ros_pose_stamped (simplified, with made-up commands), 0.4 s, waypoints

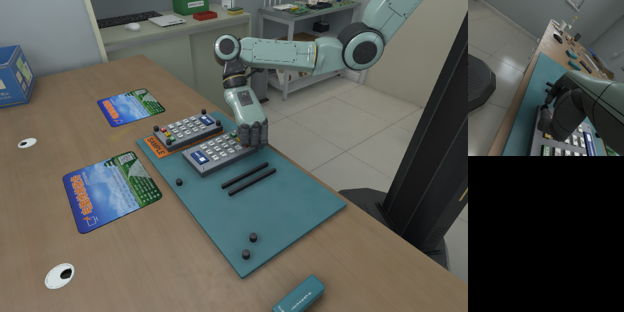R 555 48 38, 0 -1 -100, -31 95 -1, 4, tips 22 39 129, 24 73 131, 8 52 90, -13 48 80. Base. Camera 656 705 522, -6 -78 -62, -100 9 -2
pose: {position: {x: 0.5549, y: 0.0481, z: 0.0383}, orientation: {x: -0.158, y: 0.987, z: -0.003, w: 0.000}}
gripper: {position: 0.0043}
thumb: {thumb_x: 0.0221, thumb_y: 0.0392, thumb_z: 0.1286}
index: {index_x: 0.0243, index_y: 0.0729, index_z: 0.1309}
middle: {middle_x: 0.0083, middle_y: 0.0523, middle_z: 0.0896}
ring: {ring_x: -0.0132, ring_y: 0.0484, ring_z: 0.0796}
base: {forward: 0.0000, left: 0.0000, turn_left: 0.000}

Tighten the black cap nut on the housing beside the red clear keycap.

pose: {position: {x: 0.5542, y: 0.0477, z: 0.0390}, orientation: {x: -0.155, y: 0.988, z: -0.002, w: 0.001}}
gripper: {position: 0.0007}
thumb: {thumb_x: 0.0221, thumb_y: 0.0427, thumb_z: 0.1286}
index: {index_x: 0.0243, index_y: 0.0694, index_z: 0.1309}
middle: {middle_x: 0.0083, middle_y: 0.0524, middle_z: 0.0898}
ring: {ring_x: -0.0132, ring_y: 0.0484, ring_z: 0.0797}
